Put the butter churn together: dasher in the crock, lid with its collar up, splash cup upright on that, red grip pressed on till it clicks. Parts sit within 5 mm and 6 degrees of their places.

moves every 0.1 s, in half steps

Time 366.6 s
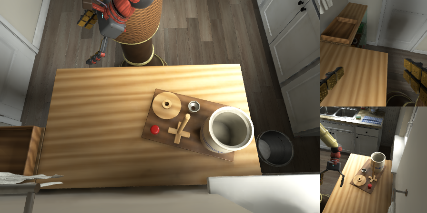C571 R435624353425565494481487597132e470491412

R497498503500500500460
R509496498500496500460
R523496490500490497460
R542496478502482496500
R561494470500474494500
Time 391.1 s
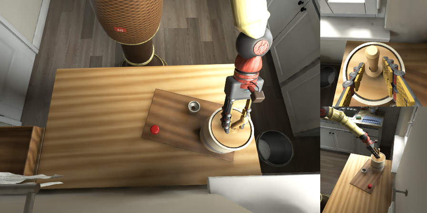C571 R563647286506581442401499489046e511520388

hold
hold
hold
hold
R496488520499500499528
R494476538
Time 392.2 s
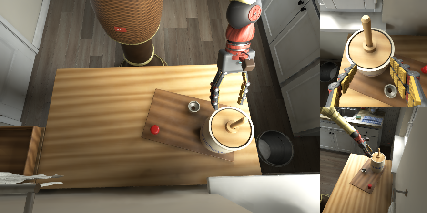C571 R556642308507581441401500489083e506508401

R445550573
R444568560501502501500
R446578548
R451588533
R458590519
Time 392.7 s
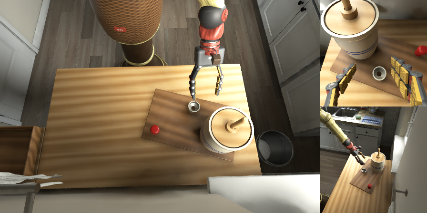C571 R543661322506581441401500489084e503516404

R470584508501502499500e515564468
R480574502
R489554499
R491534502
R496512504
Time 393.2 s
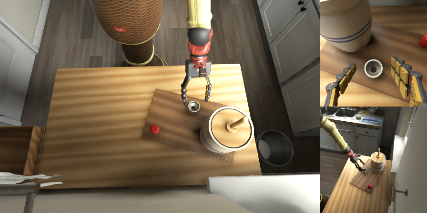C571 R538679322506581442400500490084e505530399

hold
hold
hold
hold
hold
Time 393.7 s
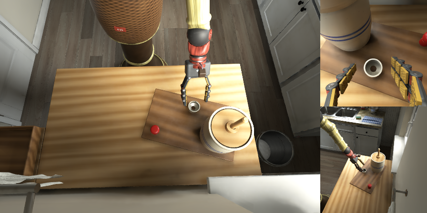C571 R538680322506581442400500490084e505530399

R500508497499500501490
R502524493
R502536493
R501540492
R501534492
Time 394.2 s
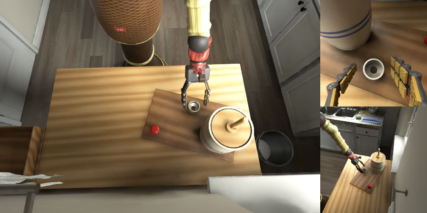C571 R539688320505581442400499490080e507537395

R499524496
R499518499
R497512500
R497504500
hold
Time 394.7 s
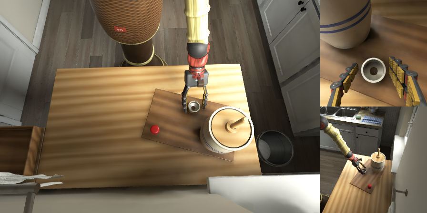C571 R539693318505581441400499490074e508543394

hold
R500496503499500499460
R500498503499500499460
R499498501500500500460
hold
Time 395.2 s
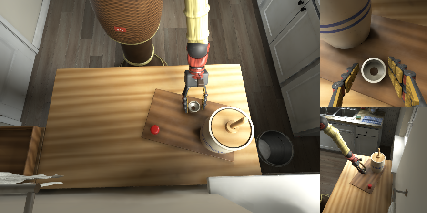C571 R539694318505581441400500490066e508543394

R497496503500500500460
R497496503500500500460
R497496503500500500460
R499494501500500500490
R500496503500500500490
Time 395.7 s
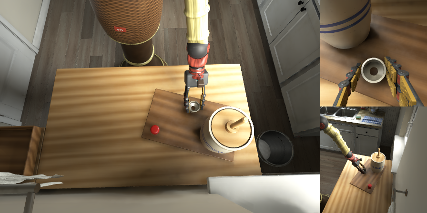C571 R539693318505581441400500490054e508543394

R500496503499500499490
R497496503
R497496503500500500500
R497496503
hold
hold
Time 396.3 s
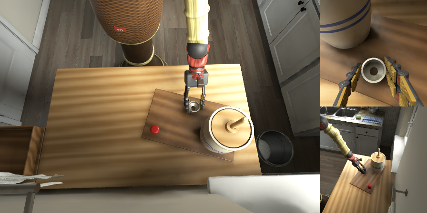C571 R539694318505581441400500490053e508543394

hold
hold
R497476505
R497454505
R497426505
R496410504
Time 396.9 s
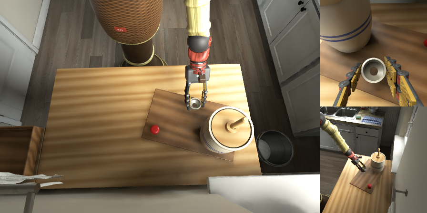C571 R539682319506581441400500490053e506535396

R499396499
R505390493
R509388486
R512390481500498500500
R516392475
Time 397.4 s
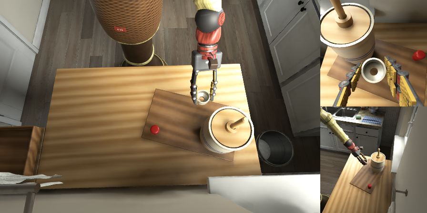C571 R541654315507581441401500489053e501513402

R520392471
R523396466
R526398460
R530404455
R534408448
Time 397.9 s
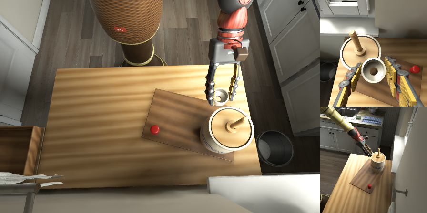C571 R549627304506581442401500489053e498498404

R539416441
R545426436
R545446436
R542466442497498500500
R530486455
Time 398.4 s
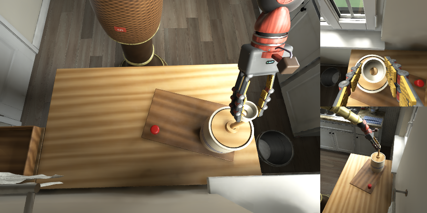C571 R561614287506581442401499489053e501501399

R520494471
R506496489
hold
hold
hold
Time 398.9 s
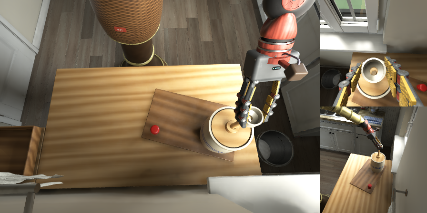C571 R562613285507581441401500489053e503503397

R498506504
R498514504
R498518504
R498516504
R497518505
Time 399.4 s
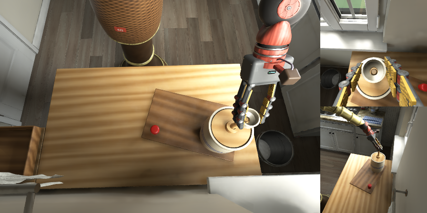C571 R563618285506581441401500489053e504505396

R497522505
R498536504
R497550503
R497560503
R497558503
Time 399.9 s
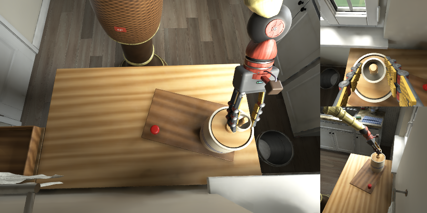C571 R563632284506581441401500489053e507510392

R497550505
R497540505
R498526504
R498518504500500500514
R498506504
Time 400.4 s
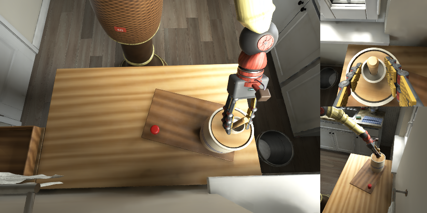C571 R563641284506581441401500489053e509516389

hold
hold
hold
R497498503
hold
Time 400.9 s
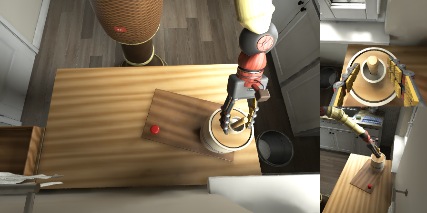C571 R563642285506581441401500489068e510517389

hold
hold
hold
R496486520
R493474541500500500503
R489462560
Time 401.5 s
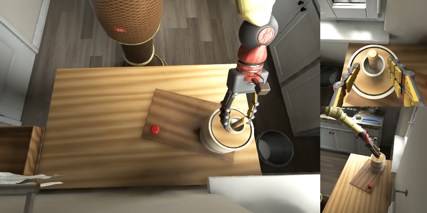C571 R562639290506581441401500489068e509513391

R479458572
R451472565500504500500
R419496548500508500500
R401522524501510501500
R398536508503512500500
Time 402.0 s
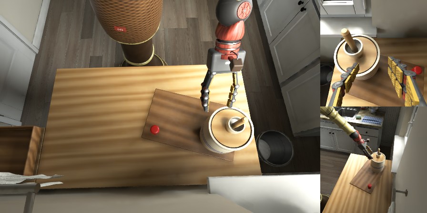C571 R544637302503580441400500494071e501503400

R398544500500514500500
R401544497500514500500
R404546497500514500500
R407548494499514501500
R408554493499514501500
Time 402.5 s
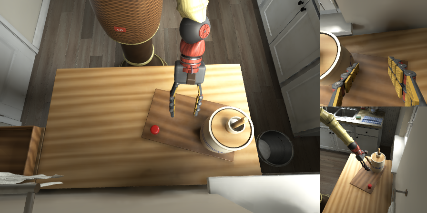C571 R518651300496580441400500507071e492509395

R410558492500514500500e480542459
R411560490500514500500
R416562489499514501500
R428560494499514501500
R444554497499510501500
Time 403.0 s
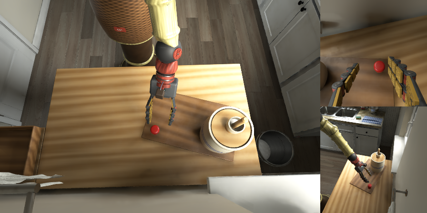C571 R497668296489581442402500519071e486521386

R465542499499508501500
R482528500
R493512501
hold
hold
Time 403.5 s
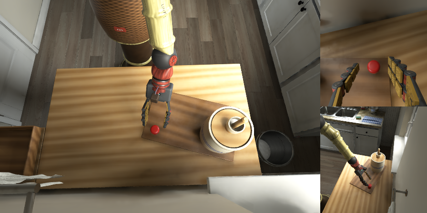C571 R494674296487580442402500522071e485527383

R498494504499502499500
hold
R499496501500500500500
R499498501
hold
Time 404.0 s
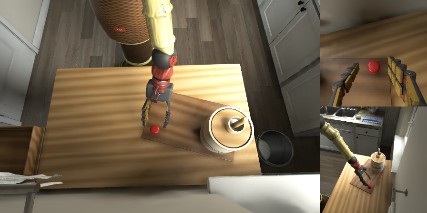C571 R494674296487580442403500522071e485527383

hold
hold
R497512500500500500489
R498532494
R496550490
R495554488
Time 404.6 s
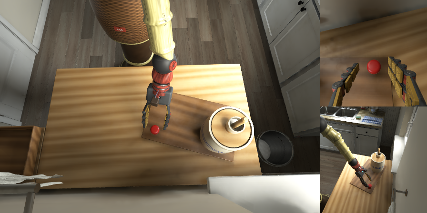C571 R493681294486580442403500522069e485533380

R493546493
R495532497
R496520498
R497516500
R497508500
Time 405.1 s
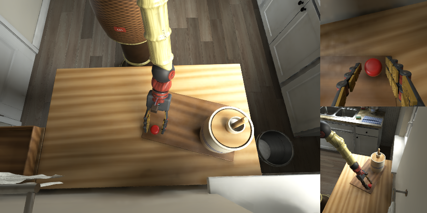C571 R493691292486580442403500522060e486542377

hold
hold
R498496504500500500460
R498496504500500500460
R499498501499500499460
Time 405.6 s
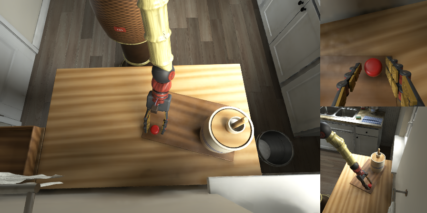C571 R493691292487580442403500522057e486542376

R499498501
R497496503500500500460
R498496504500500500460
R498496504500500500490
R499496501500500500490
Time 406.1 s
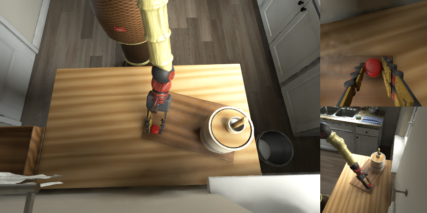C571 R493691292487580442403500522039e486542377

R499496501500500500490
hold
hold
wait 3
R500476503500498500500
R504454502500496500500
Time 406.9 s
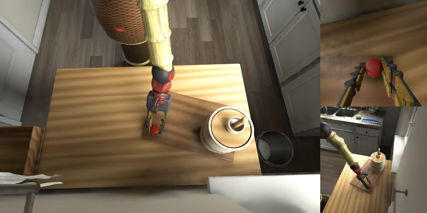C571 R493690292487580442402500522039e485541377

R514428501500494500500
R524414503500492500500
R537404499500492500500
R546402497500492500500
R553400496500490500500
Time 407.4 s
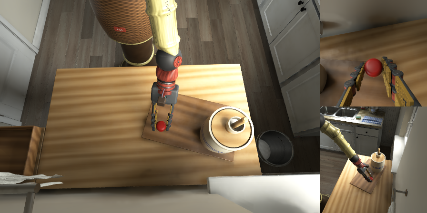C571 R501668291491580441401500515039e486523384

R555402496500490500500
R558404496500490500500
R561408497501490499500
R567410497501490499500
R570412497500490500500
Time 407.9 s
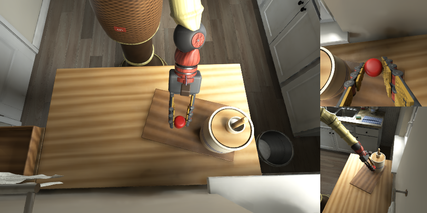C571 R518643290497580441400500505039e490506391

R572412497500490500500
R574416496500490500500
R577420496500490500500
R581426498500490500500
R584428495499490499500
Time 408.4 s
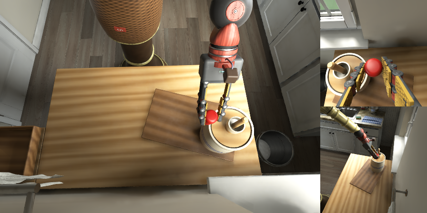C571 R539621288501580441400499496039e494498398

R588436494499490499500
R585452497499492499500
R575470497500492500500
R557486498
R537494499499496499500
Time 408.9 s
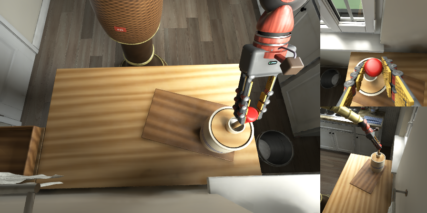C571 R560611286505581441401499489039e502501399

R515498502
hold
R496494504
hold
hold
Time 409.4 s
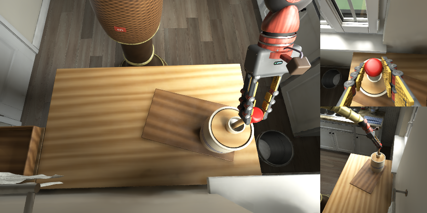C571 R562611286507580441401500488039e502501399

R497502503
R497506503
R496506504
R497504505
R497504505
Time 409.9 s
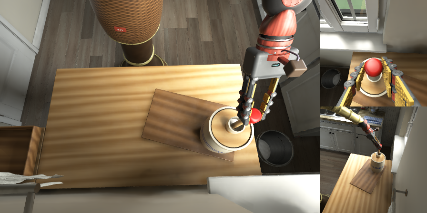C571 R562613286507580441401500488039e503502398

R498506504
R499508501
R499506501
R497506503
R497504505
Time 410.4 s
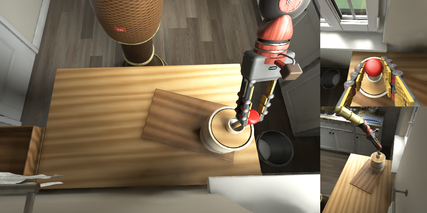C571 R562616286507580441401500488039e503503397

R497506505
R498506504
R497508503
R497506503
R497506503
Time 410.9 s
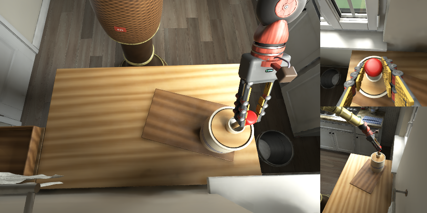C571 R562619286507580441401500488039e504504396

R498506504
R498508504
R498514504
R497518503
R497522503
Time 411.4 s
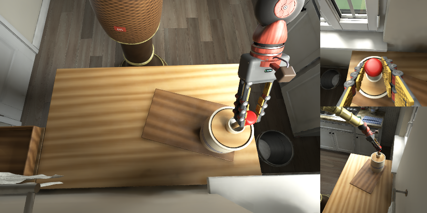C571 R562619286507580440401500488039e505505396

R497522503503500500500
hold
hold
hold
R497510505
R497500503500500500500
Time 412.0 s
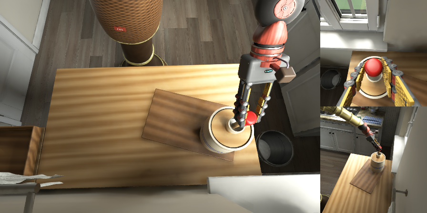C571 R563620286507580440401500488039e505505396

R497494503
R497488505
R497486505
hold
hold
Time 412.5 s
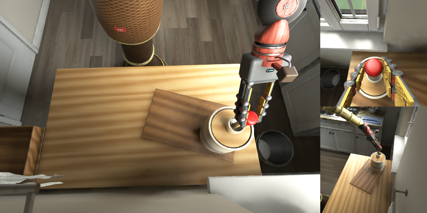C571 R563618286507580440401500488039e504504397

hold
hold
R497502503
R497506503500500500511
R497504503
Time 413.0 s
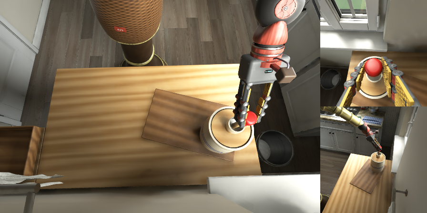C571 R563620286507580440401500488039e504505396

hold
hold
hold
hold
R498494507499500499540
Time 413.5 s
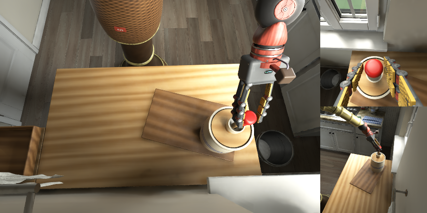C571 R563620286507580440401500488051e504505396

R496482514499500499540
R496468525500500500540
R494450538500500500540
R493440546
R493430552
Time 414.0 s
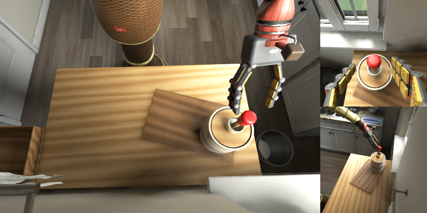C571 R562609294507579440401500488091e501498403

R492430555
R493436549
R493444541
R495458531
R496472522
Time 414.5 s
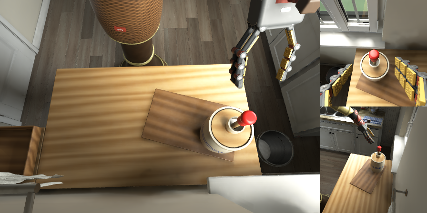C571 R560595305507579440401500488100e495488414

hold
R498494504
hold
hold
hold
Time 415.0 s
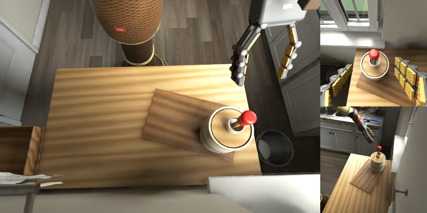C571 R560594305507580440401500488100e494487415

R497494505
hold
hold
hold
hold
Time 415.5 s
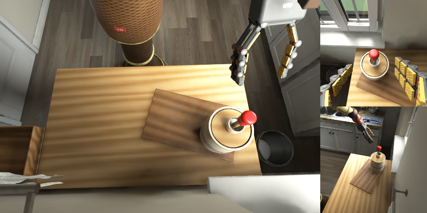C571 R560594305507580440401500488100e494487416

hold
hold
hold
hold
hold
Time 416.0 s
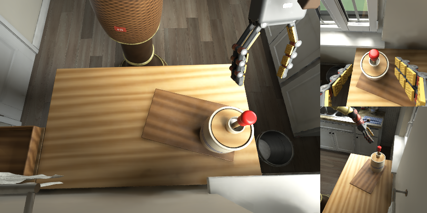C571 R560594305507580440401500488100e494487416

done
